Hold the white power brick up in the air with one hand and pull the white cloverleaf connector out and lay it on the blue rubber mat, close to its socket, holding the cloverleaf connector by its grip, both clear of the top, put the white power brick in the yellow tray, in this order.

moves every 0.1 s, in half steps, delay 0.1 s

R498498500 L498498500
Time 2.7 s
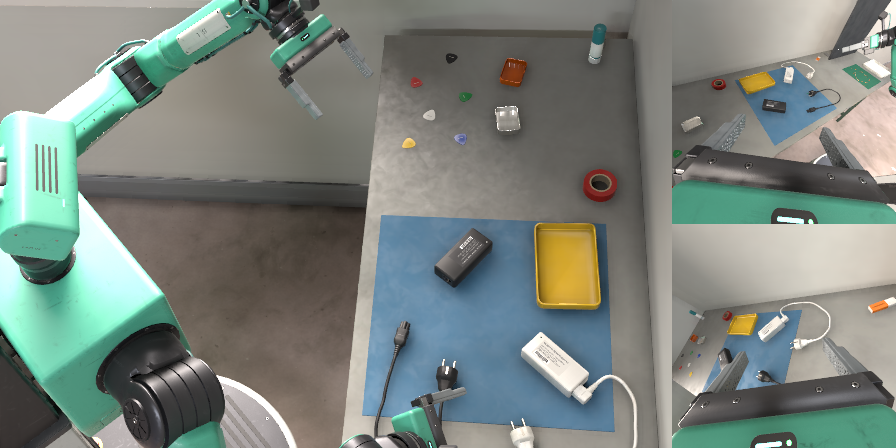C558 R521854379570558543528532410110e435883304 L477830519558554439428499430110e373859562

R502498502
R509500508502498502496
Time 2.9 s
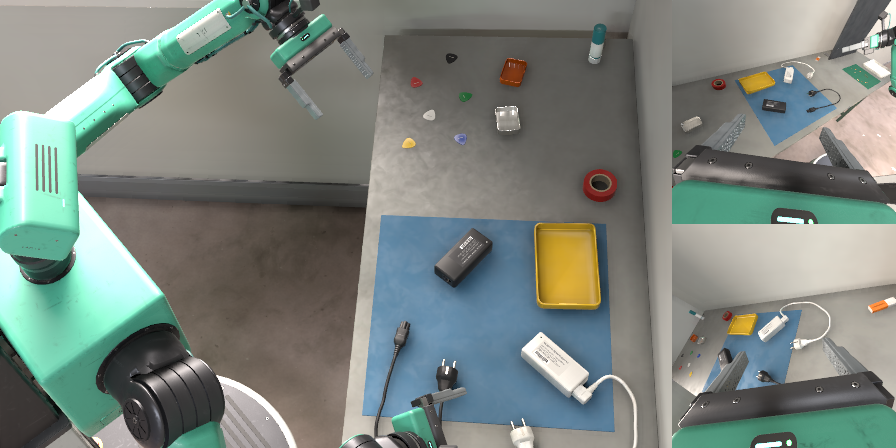C558 R521854379570558543528532410110e435883304 L477830519558554439428499430110e373859562

R524506516505498507500
R540512525508498513496
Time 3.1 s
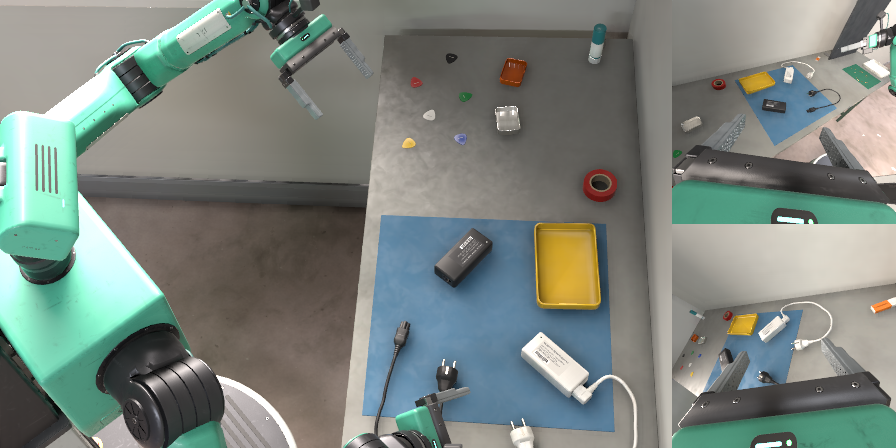C558 R523854380568558544529534410106e436882304 L477830519558554439428499430110e373859562

R557518536509498518500
R569524548509500520495
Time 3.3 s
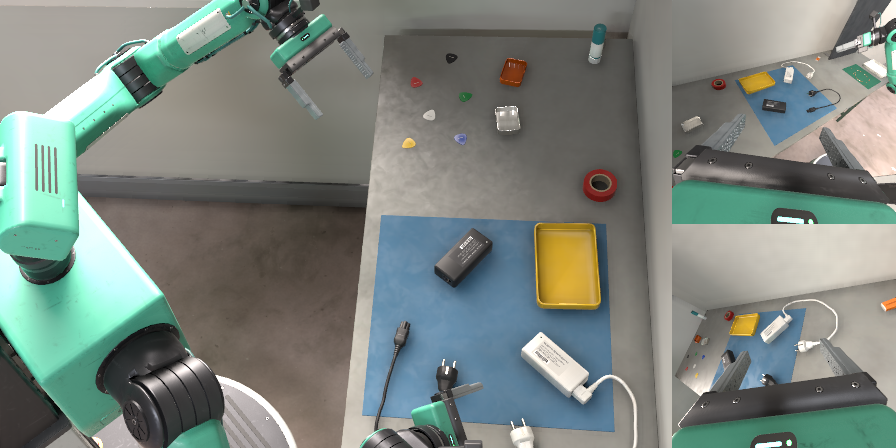C558 R529856383564561546527538412102e441880304 L477830519558554439428499430110e373859562

R572528555507504519500e590458509
R569530558503510519495e593450514 L496498501
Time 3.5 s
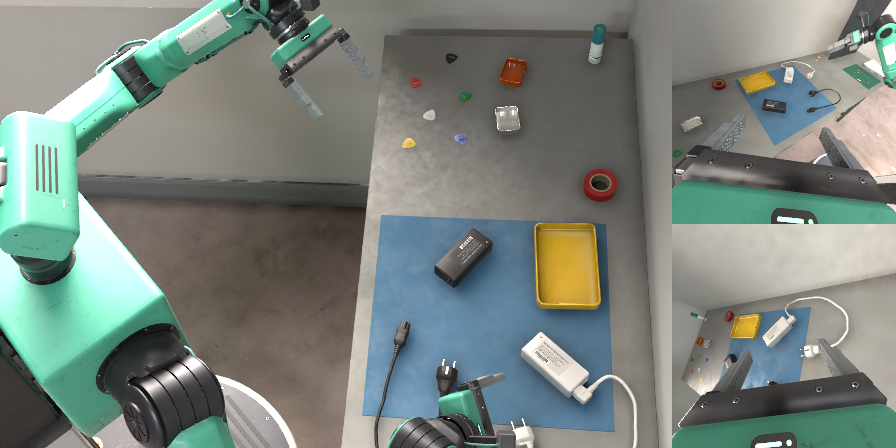C558 R537860389559565548523543413097e450876304 L478830519558554439428499430110e373859562

R563532561497516516500e595434514
R555536562492522513496e596424518
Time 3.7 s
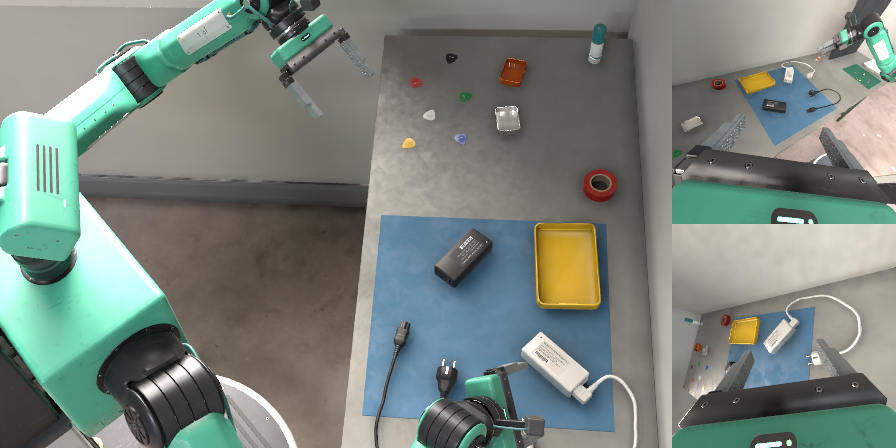C558 R545864395557569545516545412092e460871305 L478830519558554439428499430110e373859562

R543534558488524510500e593428528
R531530546485526506500e578456542
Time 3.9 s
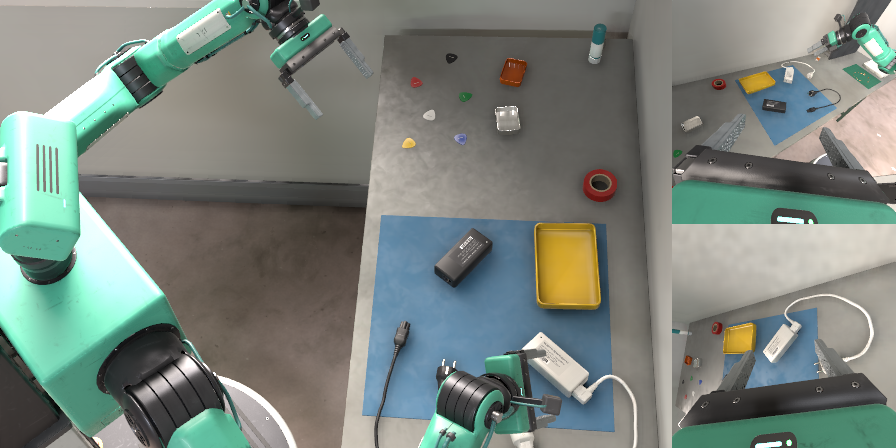C558 R551868402557573537506542409088e471862307 L477830519558554439428499430110e373859562

R524528540484528501497e564506565
R517528541484528501500e554542586
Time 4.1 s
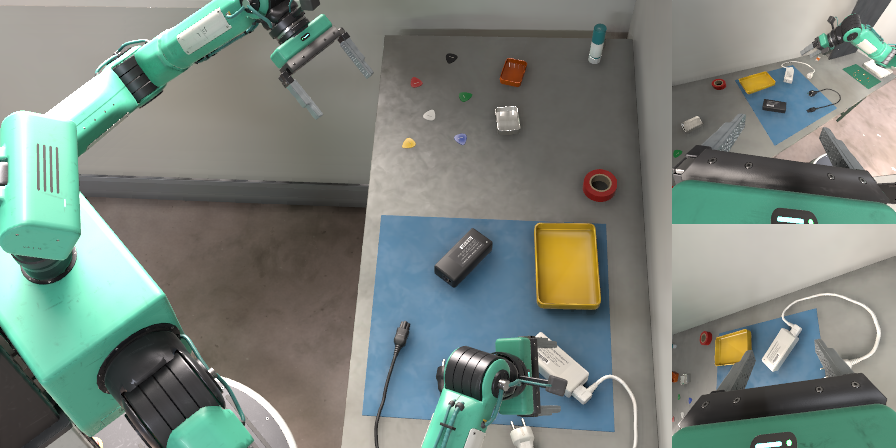C558 R554872407559577526496536407085e480857311 L477830519558554439428499430110e373859562

R511526542484528501500e549552595
R506524539482530499500
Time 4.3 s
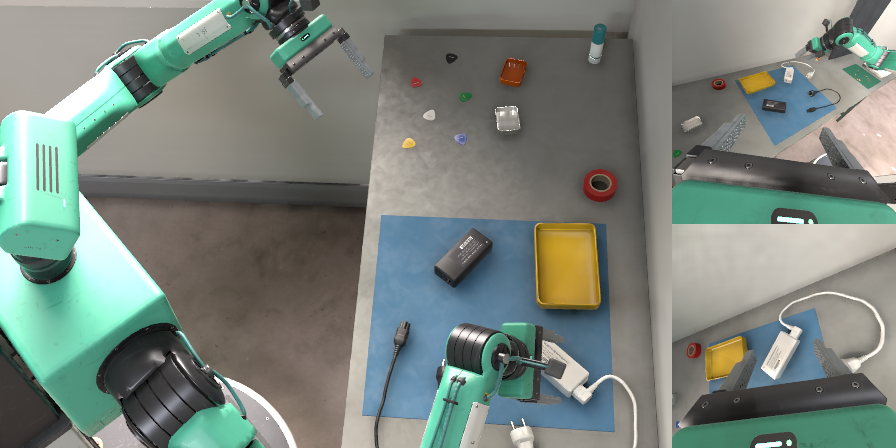C558 R557875411560578515485530406085e486861320 L477830519558554439428499430110e373858562

R502522537480530497497 L496498499
R498520534481530495500
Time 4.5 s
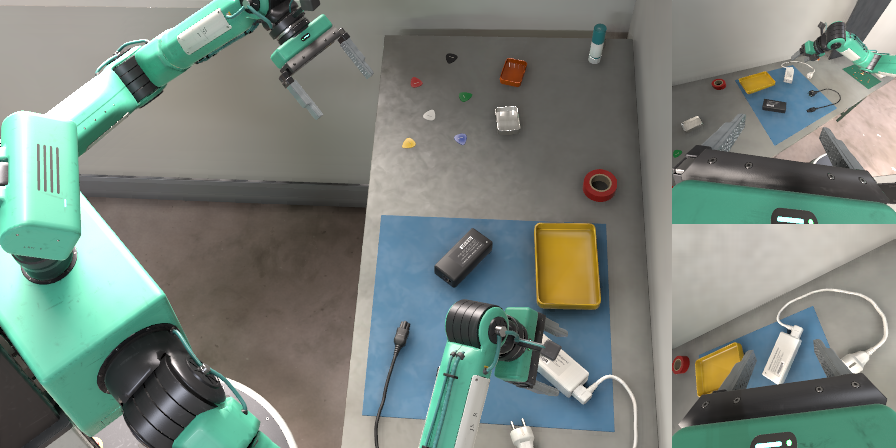C558 R557878416562579502475523406082e490866331 L477830519558554439428499430110e373859562

R497520532483532495500
R495520530483532495500
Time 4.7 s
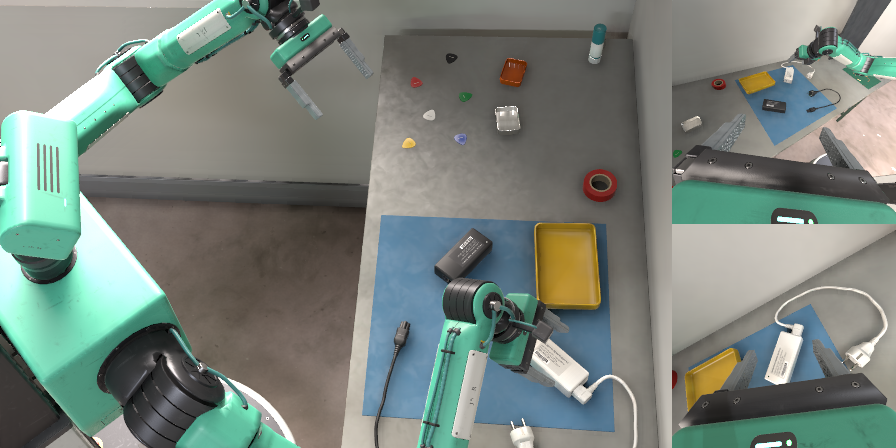C558 R557881419563577489464517408082e494870340 L477830519558554439428499430110e373859562

R493518527483528495500
R490514521487524496500
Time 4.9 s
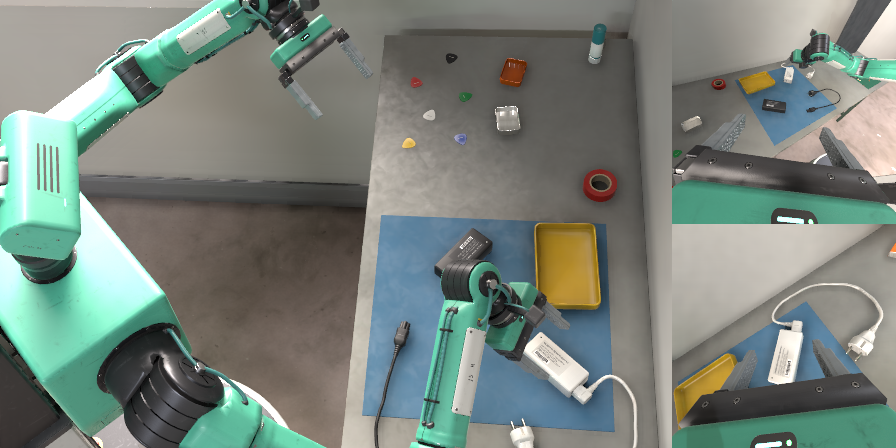C558 R557883423562575477453511412082e496872350 L477830519558554439428499430110e373859562

R489508527488518496500e525480545
R490506525490516496500e552418519
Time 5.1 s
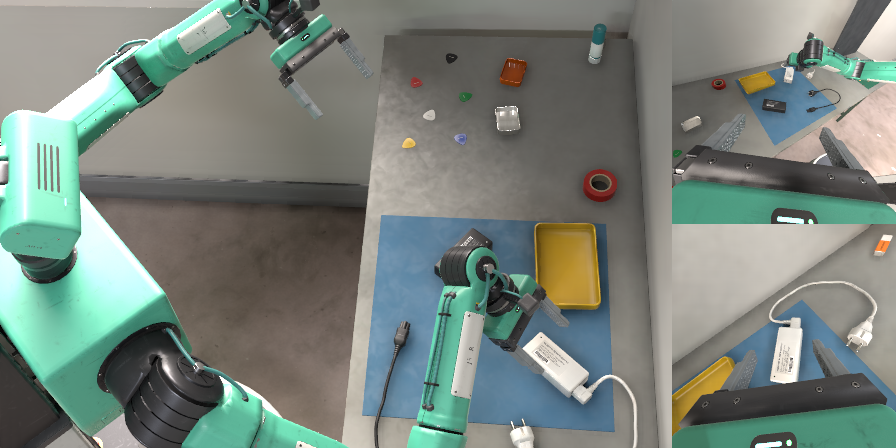C558 R556885425561573468446508416082e497874357 L477830519558554439428499430110e373859562

R491508515490518496500e563382511
R492512509490520496500e557382524
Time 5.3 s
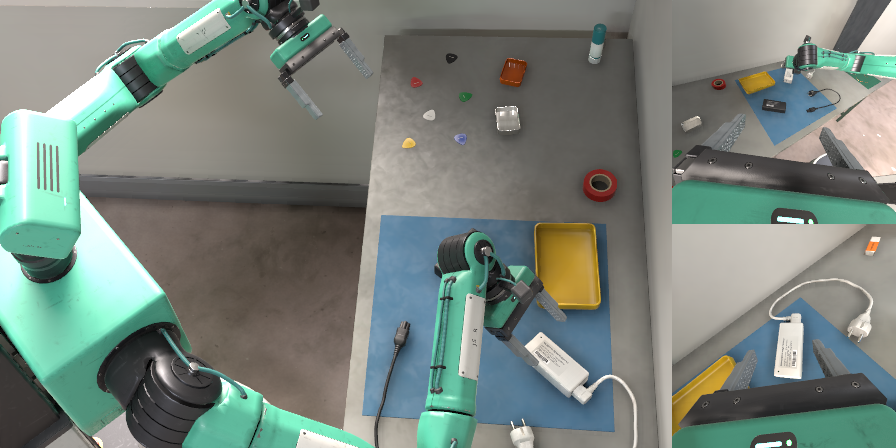C558 R555886428560570461441505419082e503866359 L477830519558554439428499430110e373858562

R492510511488520496500e546396542 L498498502
R490508512490520496500e534414552
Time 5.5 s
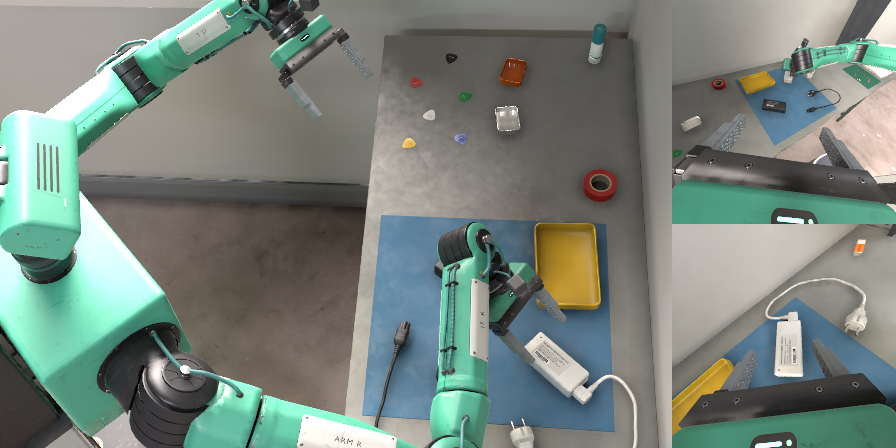C558 R555888429558567453435503424082e509853361 L477830519558554439428499430110e373859562

R490508512490518496500e523432555
R492504509492514499500e514452547
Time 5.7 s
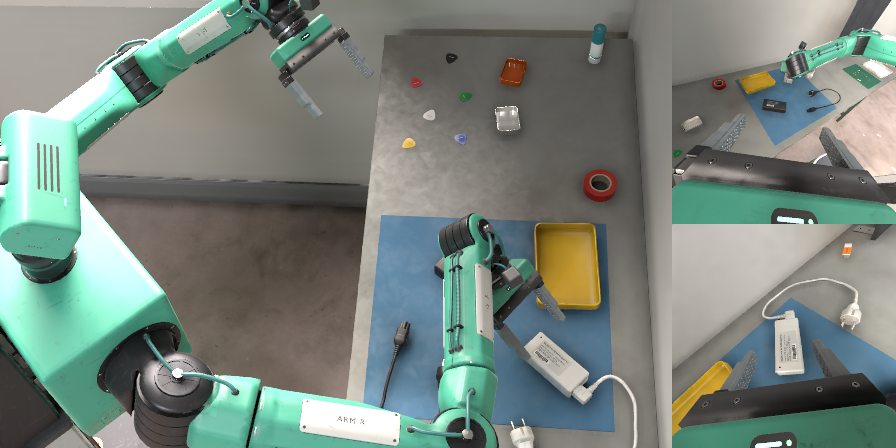C558 R554889431555564446429502429082e513843367 L477830520558554439428499430110e373859562

R495502505496508499500e507474530
R496500501
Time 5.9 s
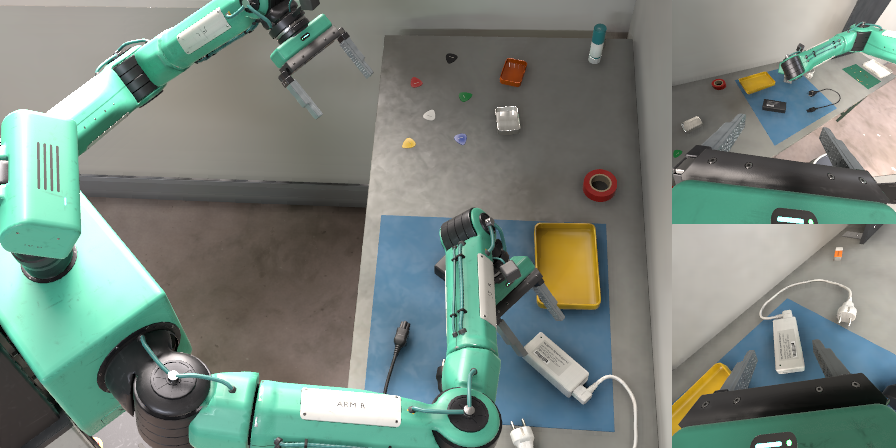C558 R554889431553561442426500433082e515837372 L477830520558554439428499430110e373858562

hold
R498498500500500500500 L498498498
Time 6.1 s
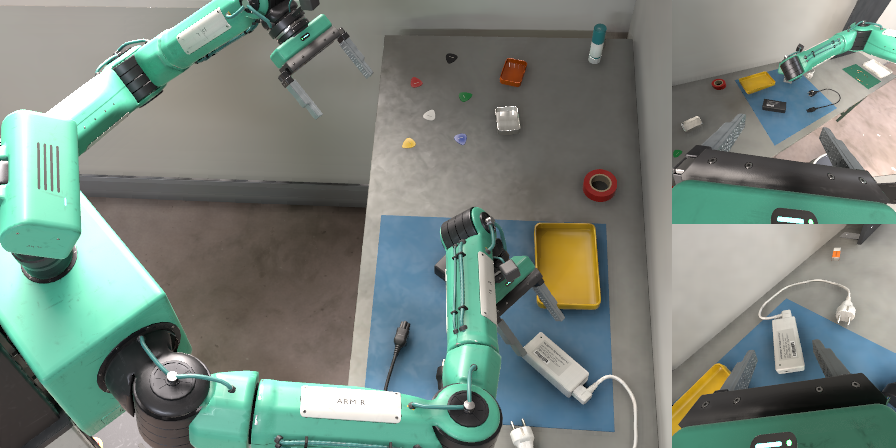C558 R554889431553561441426500433082e515836373 L477830520558554439428499430110e373859562

hold
hold
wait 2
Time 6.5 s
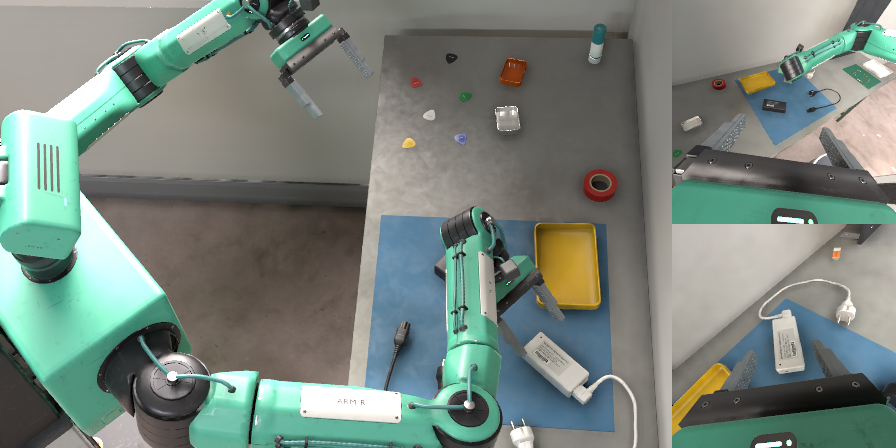C558 R554889432553561441426500433082e515836373 L477830519558554439428499430110e373859562

R496498499 L496498499
R494496499
hold
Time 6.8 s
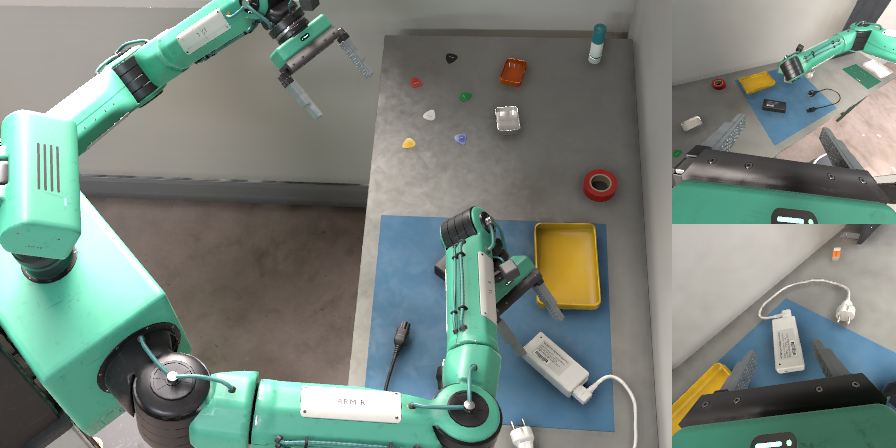C558 R553889432553561441426500433082e515836373 L477830519558554439428499430110e373859562

R498498500
hold
R498498500
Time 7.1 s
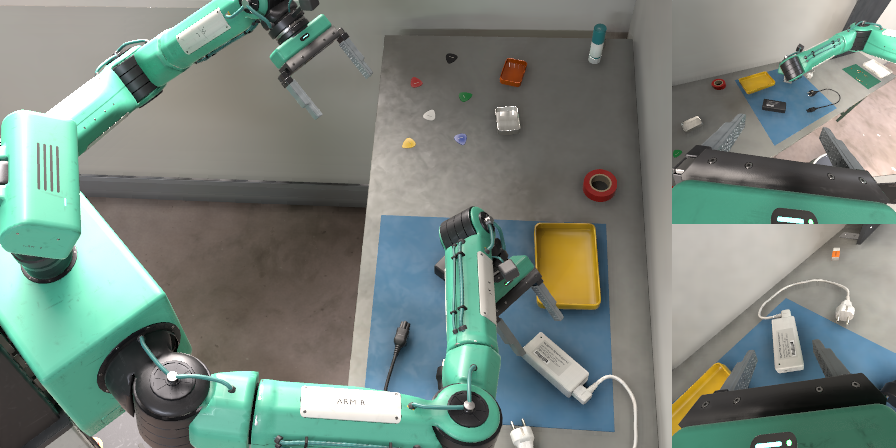C558 R553889432553561441426500433082e515836373 L477830519558554439428499430110e373859562

R498500500e501494506
R501504496e501492504
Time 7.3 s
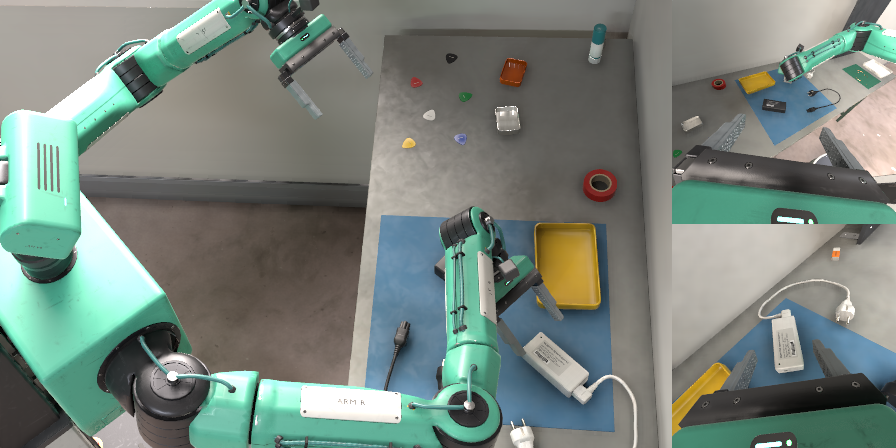C558 R553890432553561441426500433082e515836373 L477830519558554439428499430110e373859562

R503512492502500500496e502492502
R509522485e502488500
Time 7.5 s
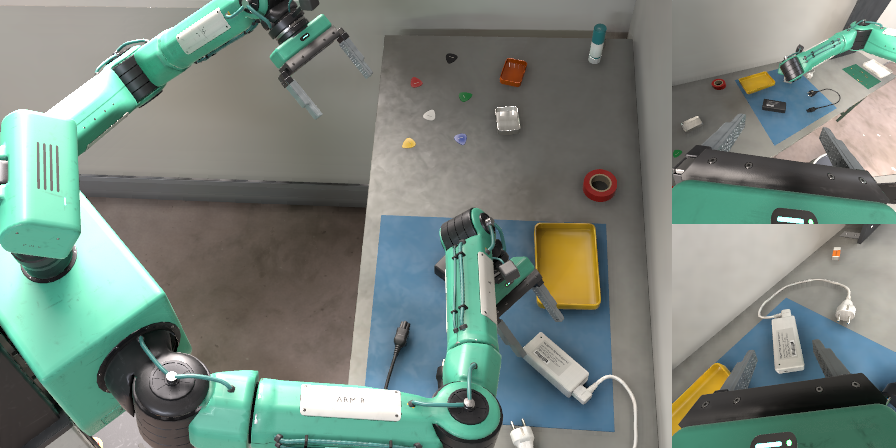C558 R554891431553561441426500433082e515835373 L477830519558554439428499430110e373859562

R514530480500502500497e502490502
R516538476e499504496
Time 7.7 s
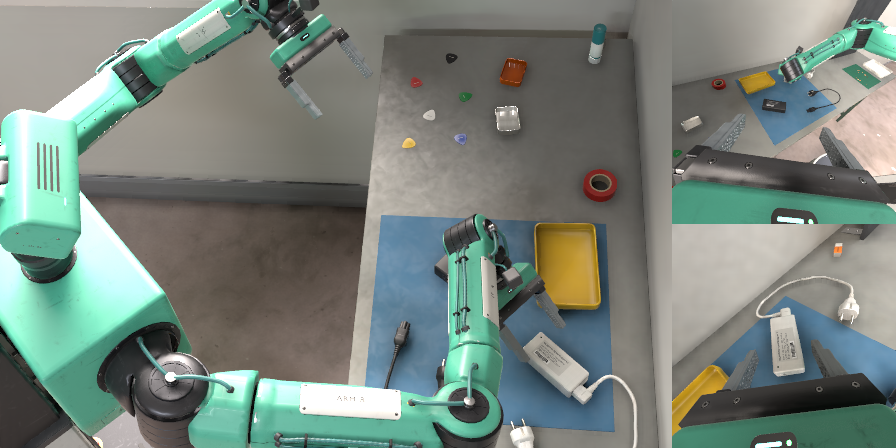C558 R555894429553562441426500433076e515833372 L477830519558554439428499430110e373859562

R516538476e498512498
R516530478e498512498
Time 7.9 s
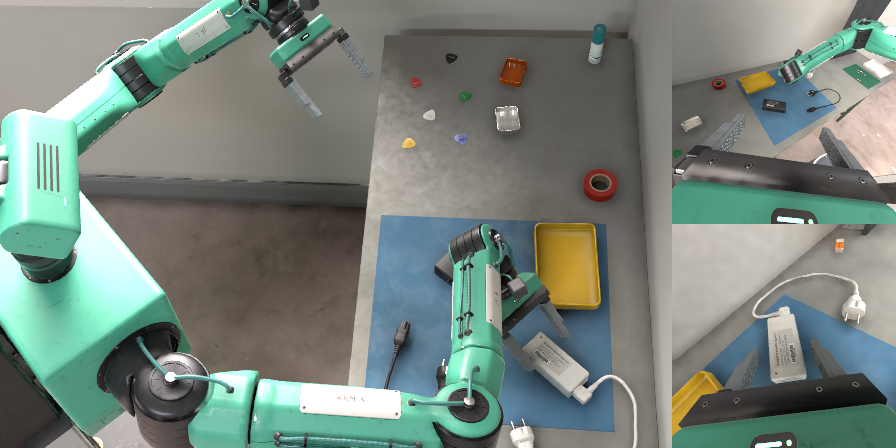C558 R557898427552562441425500434076e515833372 L477830519558554439428499430110e373859562

R511520484
R506510491
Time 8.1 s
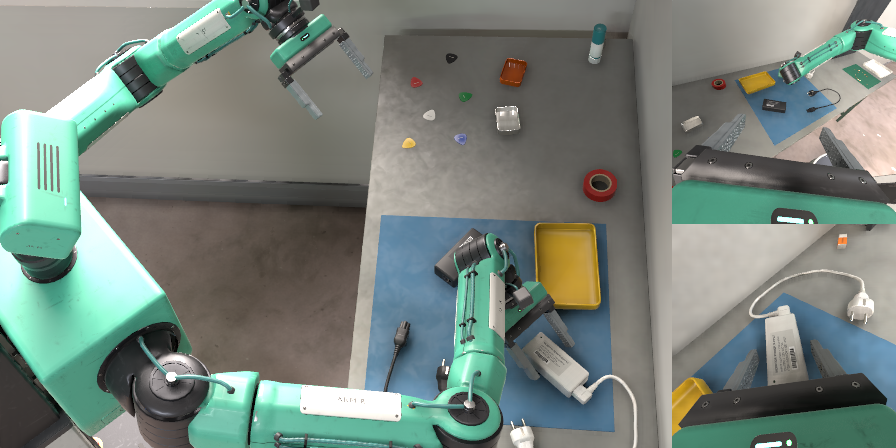C558 R559902425552562441425500434076e515835371 L477830519558554439428499430110e373859562

R503504494
hold
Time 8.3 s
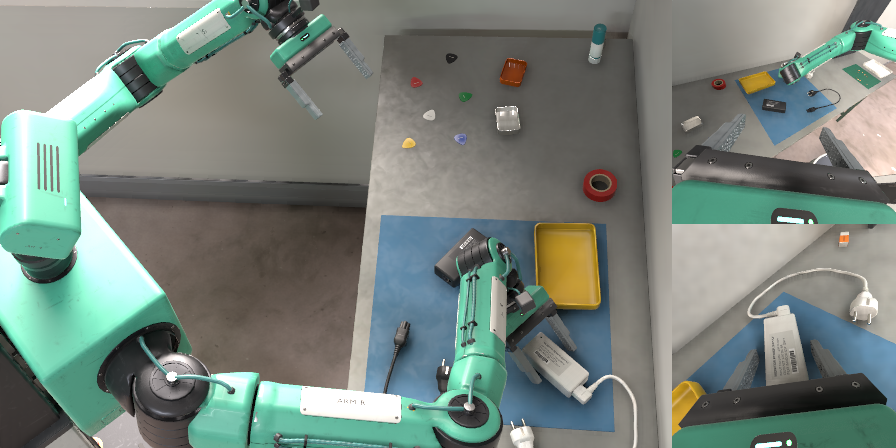C558 R560903424552562441425500434076e515835370 L477830519558554439428499430110e373859562

hold
R498498500500500500460
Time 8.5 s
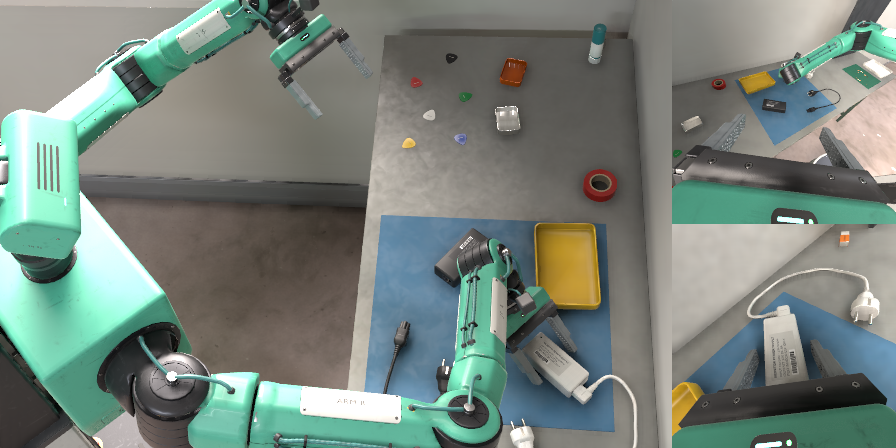C558 R560903424552562441425500434076e515835370 L477830519558554439428499430110e373859562

R498498500500500500460
R498498500500500500460
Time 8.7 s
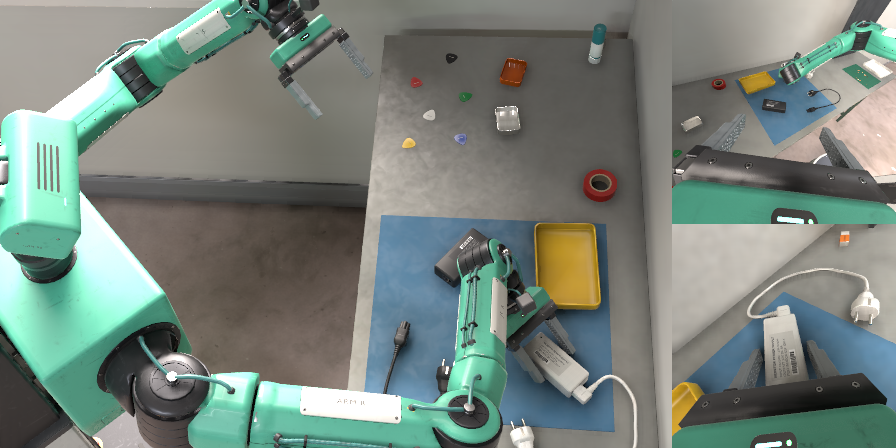C558 R560903424552562441425500434055e515835370 L477830519558554439428499430110e373859562

R498496500500500500490
R498496500500500500490
R498496500500500500490
hold
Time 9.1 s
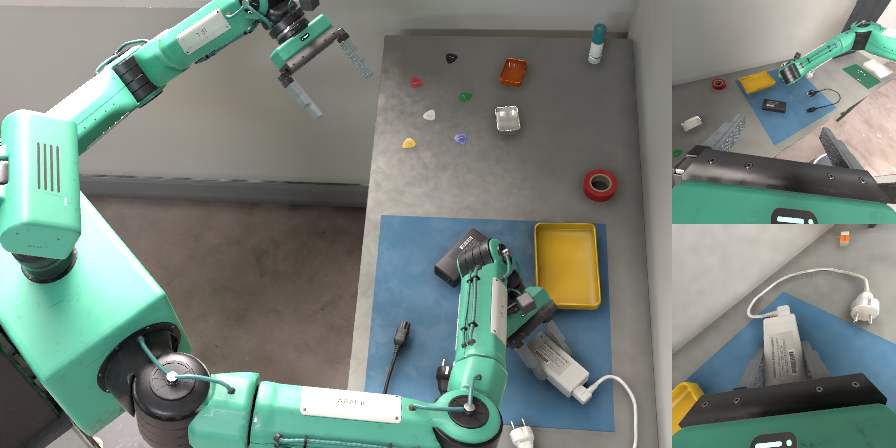C558 R560903424552562441425500434050e515835370 L477830519558554439428499430110e373859562

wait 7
R498488502 L498500498502500498500
R495478503 L501504494505502495495
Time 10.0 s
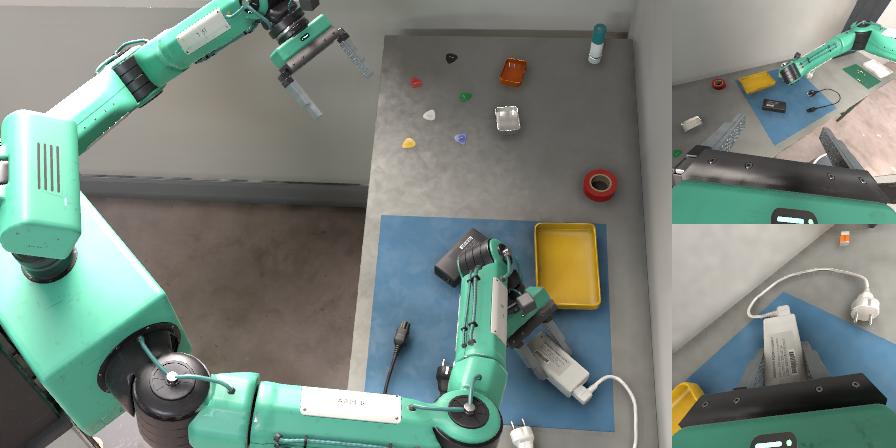C558 R560903424552562441425500434050e515835370 L477830519558554439428499430110e373859562

R493464505502502500500 L504508487508504491500
R492454509502504500500 L507512481510506488495
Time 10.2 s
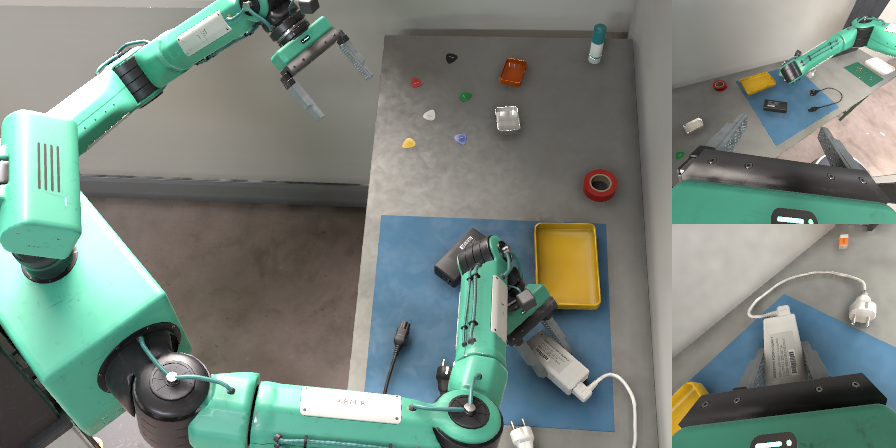C558 R559900424552562441425500434050e515835370 L478831519559554440428502431105e373859562

R490450511502510500500 L512518476515508482500
R488456512504516503500e505476521 L515524470520508479494
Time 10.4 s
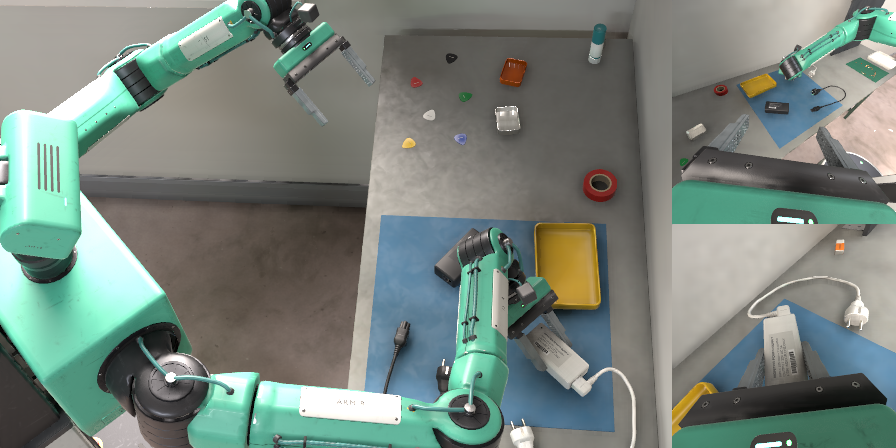C558 R559895425550563441424500436050e515833370 L479832516561553441426510433100e373860561

R488468512507524505500e505472529 L517526468522508477500
R486480510507530507500e504476535 L517526468522510475494
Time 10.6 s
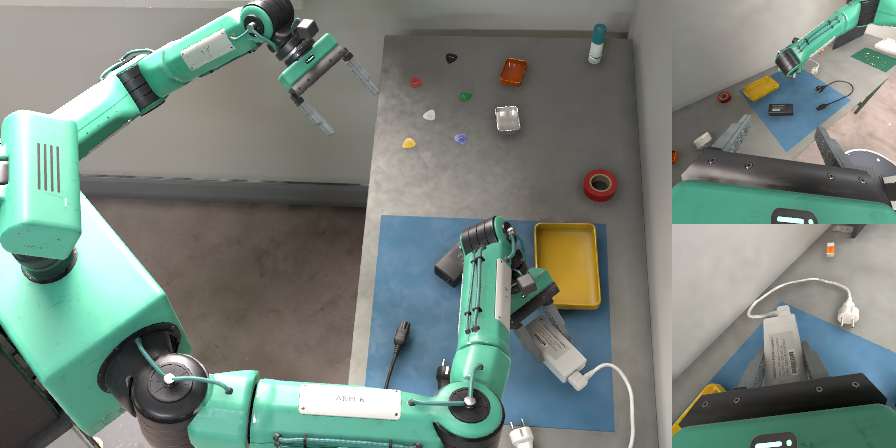C558 R558891426545565439419500441050e515830371 L481836513563553443426521437094e374862560

R484486510509532508500e504476537 L515526468520510475500
R486488510509534506500e503472533 L515526468520510477494
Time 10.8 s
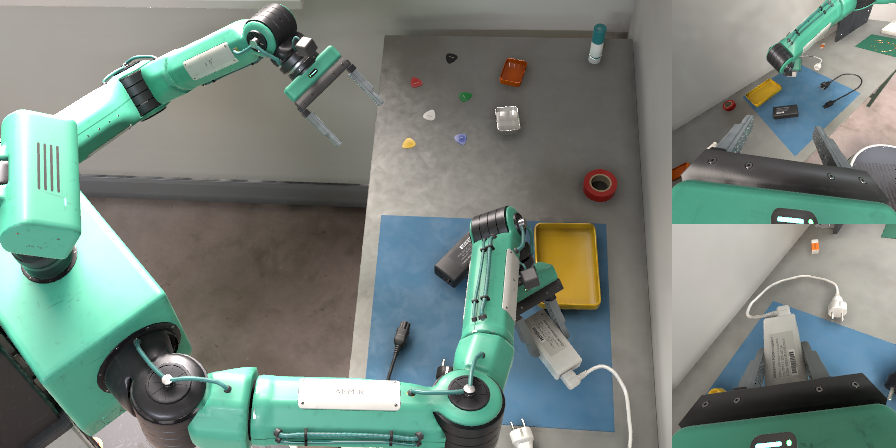C558 R556890427535568435412499452050e516827374 L484839509566552445426534442088e374864558

R486490510509534506500e502470535 L516524466522510477500
R486490512509534508500e500466535 L518526466522510477494
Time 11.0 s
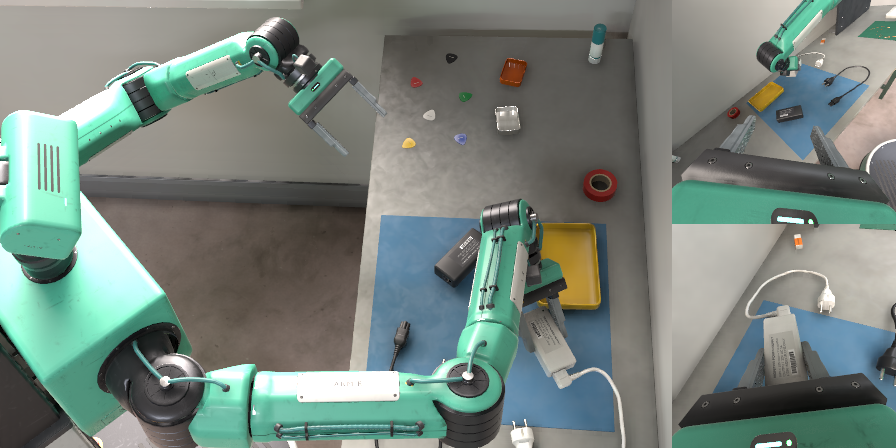C558 R555889428525571434407499464050e516824377 L486842506568550447427545448082e374867557

R484488511511534508500e501468531 L517524468520510475500
R484488513511534508500e497472528 L516526466520510475494
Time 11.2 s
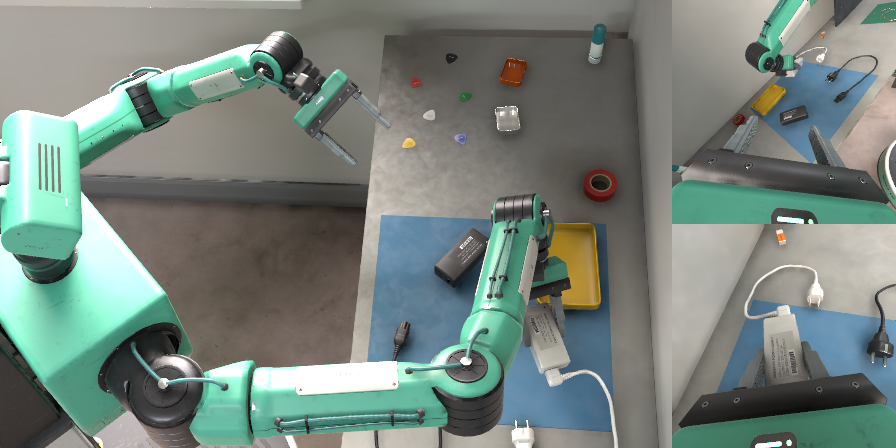C558 R554888430513574434403497476050e516820381 L488845502571548448430555455076e375869555

R486490512509532508500e499474532 L516526466522510477500
R486488514509534508500e498482526 L518524466522510477494
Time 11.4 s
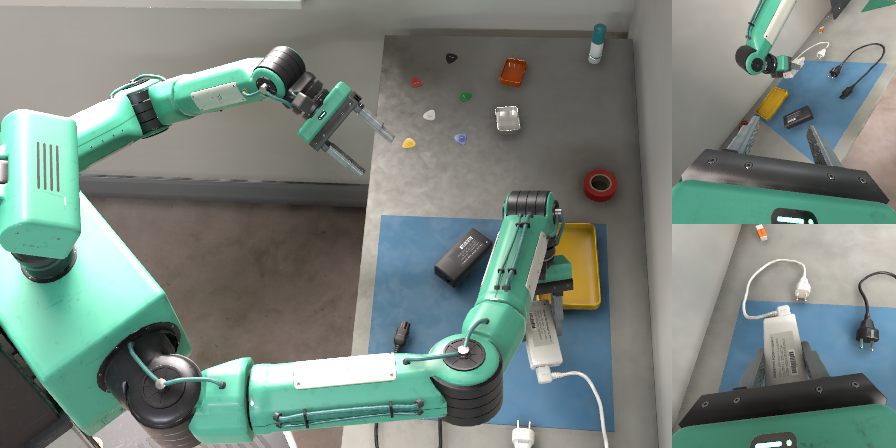C558 R552888431503577436401494489050e516817383 L490848498573546450434565463070e375872553

R486486514509534506500e498486522 L515524468520510475500
R486488514509534506500e497490516 L516526466520510477494
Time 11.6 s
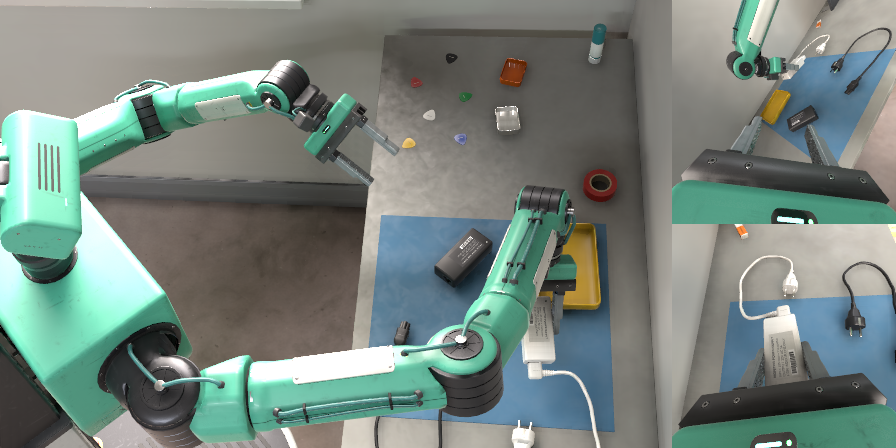C558 R551887433492579439400492502050e516814385 L493851495575544451438573471064e376874551

R486488514511534508500e500502512 L516524466522508477500
R486490514511532508500e501512506 L515524468522508475494
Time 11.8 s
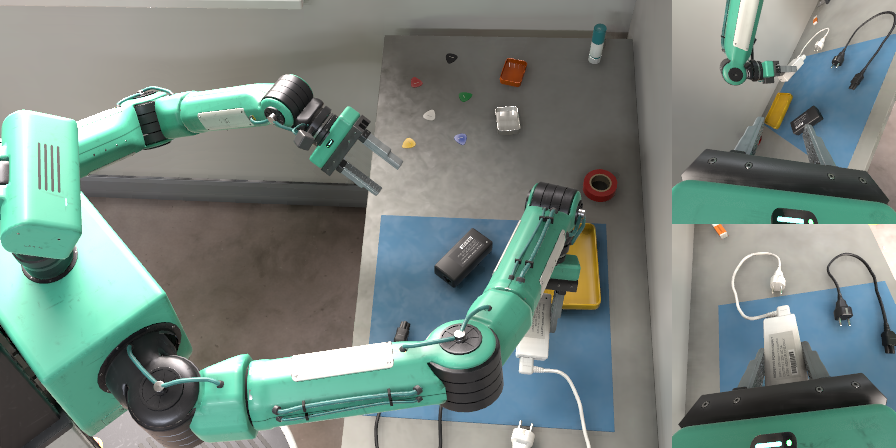C558 R550885434483581444402489515050e516813386 L495854491577541451444581480058e377876549

R486490514509534508500e501514506 L516524466520510475500
R487488516509534508500e499512504 L516522466520510477494
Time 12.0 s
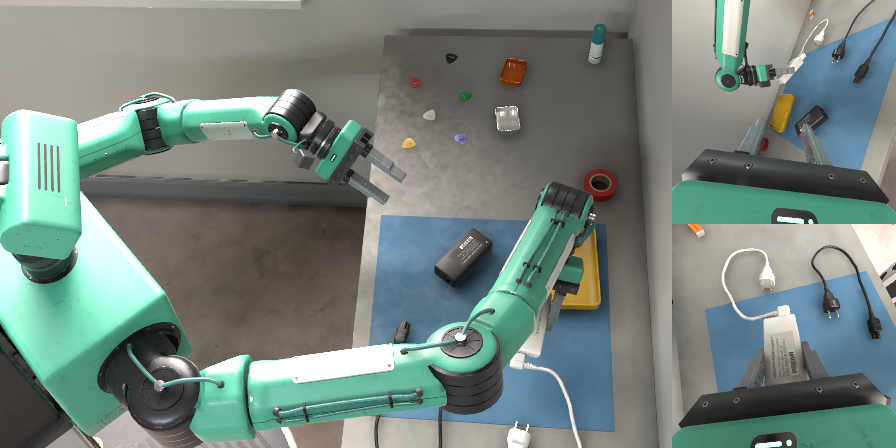C558 R548885436473583450405485527050e516814386 L497857487579538452452587489052e377878548

R487488516509534508500e500512502 L515524468522510477500
R485486516509534508500e499508496 L515526468522510477495
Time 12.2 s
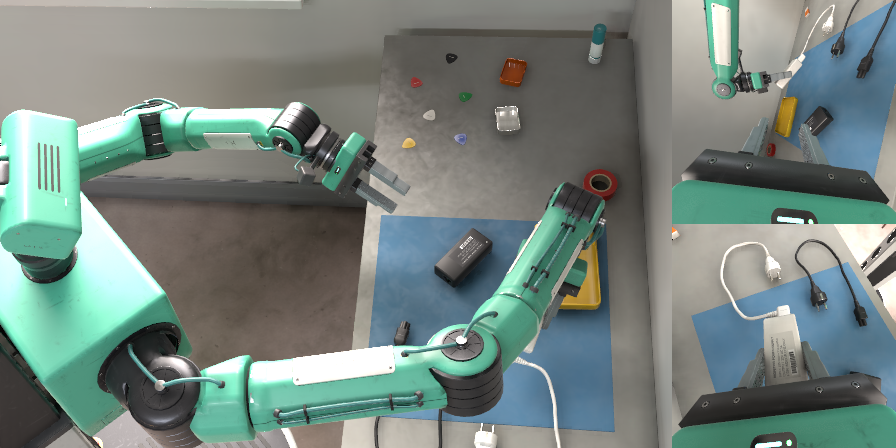C558 R547884438465583457410481539050e516815385 L499860483580535452460591498046e378880546

R487486514509534508500e501508496 L515524468520510477500
R487488516511534508500e503510496 L514524466520510475496
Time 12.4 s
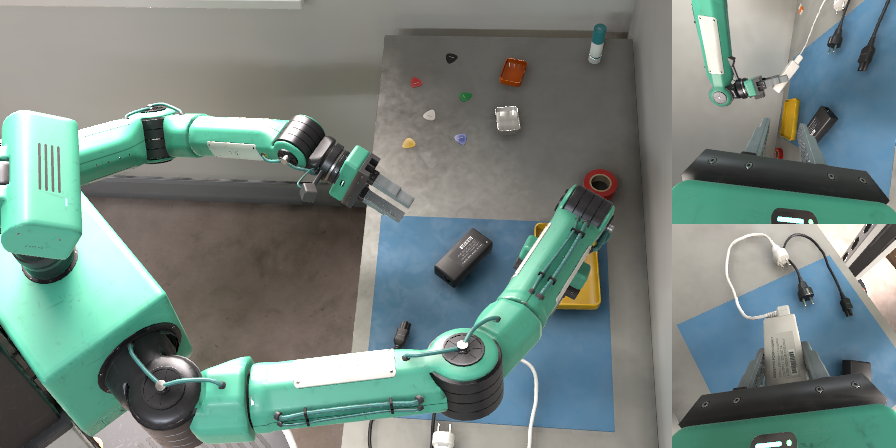C558 R546883439457583465416477549050e516815384 L501863480581532451468594508041e378881544

R489488516511534508500 L516524466522510475500
R489486516509534508500 L515524468522508477500
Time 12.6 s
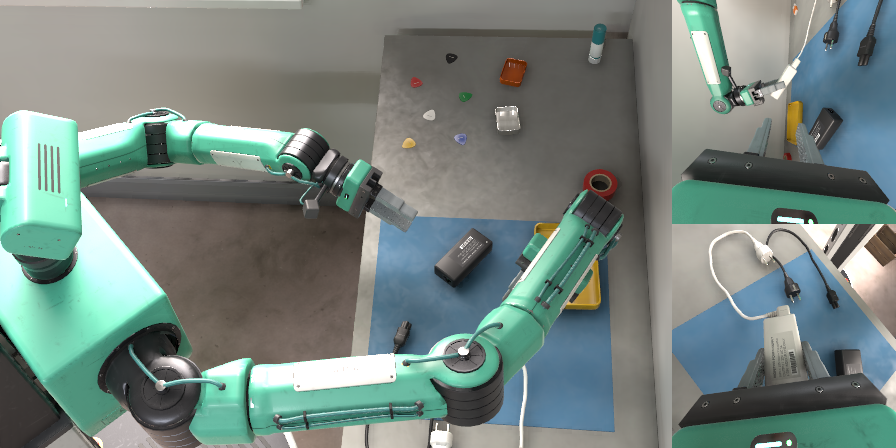C558 R545882441451583475424473559050e516816383 L503866476582528451477596517037e379883542

R489486518509534508500 L514522466520508477500
R489486518511534508500 L514524466520510477500
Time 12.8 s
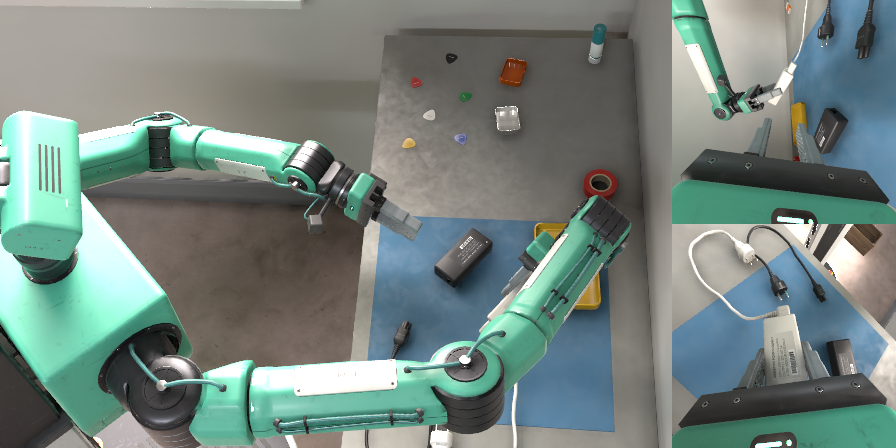C558 R544881443446582484433469567050e516817380 L505869472583525450487596525037e380884541

R489486518511534508500 L516524466522510477500
R491488517509534508500 L516524466522510477500
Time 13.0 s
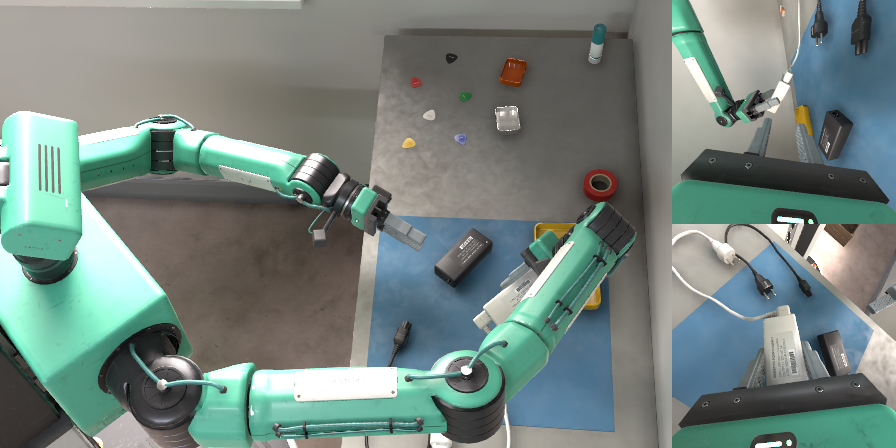C558 R543880445442581495444464574050e516818377 L508872469583522449496594534037e382884540

R491486517509532508500 L514524466520510477500
R491484517511532508500e498502473 L513522470520510477500
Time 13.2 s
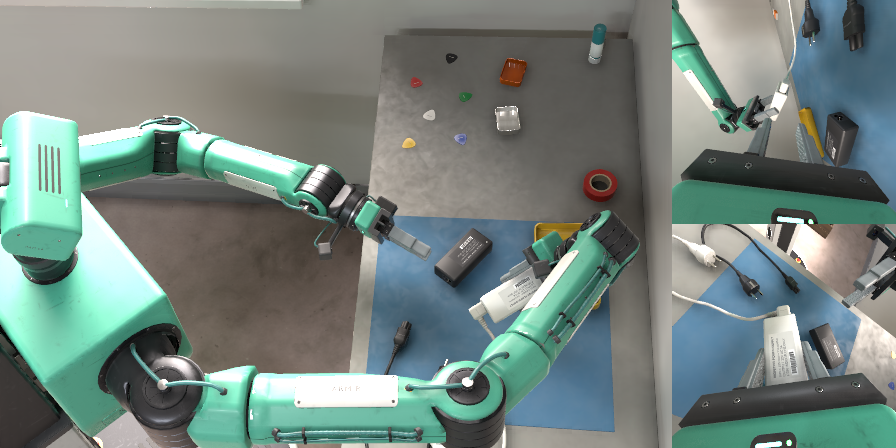C558 R543879447440580505455460580050e516819374 L510875465583519447506591541037e383883539

R491488515509528506500 L511518473517508481500
R494490511505522505500 L508514479513506486500
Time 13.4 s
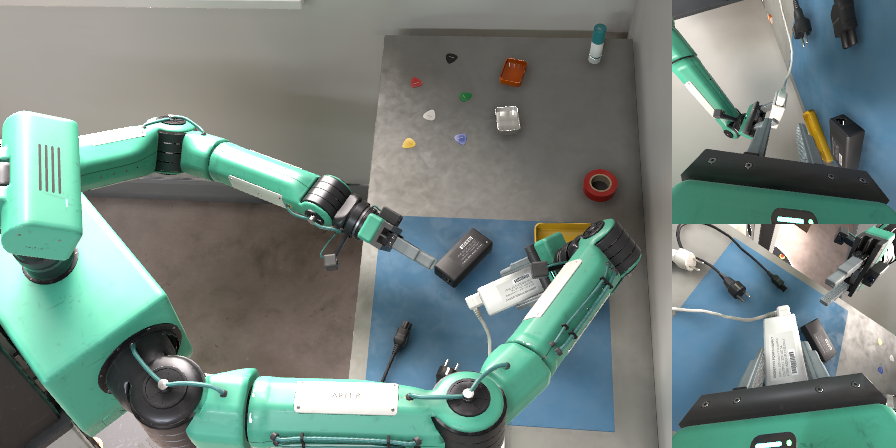C558 R542878449439578516465456583050e516819370 L512877461583516446515587548037e386882538

R495492507504514503500 L503508484508504489500
R495494505504508501500 L501504492505502495500
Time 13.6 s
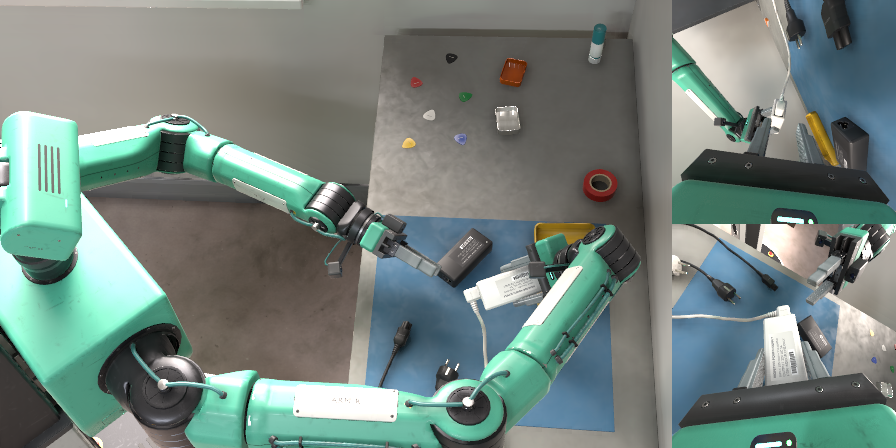C558 R542877450439576521472454584050e516820368 L513879459582514445520584551037e387881538

R495494503502504500500
R498494500500502502500
